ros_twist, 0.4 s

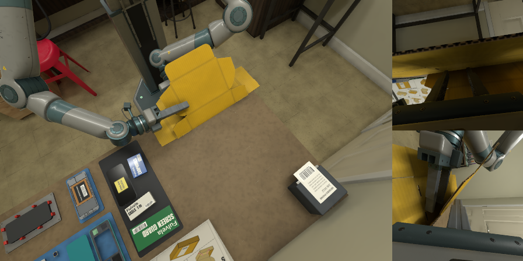R 506 -70 98, 1 97 -24, 27 23 93, 0. L 508 -48 18, 92 0 -39, 0 100 0, 50. Base. Camera 834 -190 718, -33 15 -93, 54 84 -6

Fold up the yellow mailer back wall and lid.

right_twist: {linear: {x: -0.007, y: 0.001, z: -0.006}, angular: {x: -0.01, y: -0.05, z: 0.02}}
right_gripper: {position: 0.000}
left_twist: {linear: {x: 0.000, y: 0.000, z: 0.000}, angular: {x: 0.00, y: 0.00, z: 0.00}}
left_gripper: {position: 0.050}
cmd_vel: {linear: {x: 0.000, y: 0.000}, angular: {z: 0.000}}
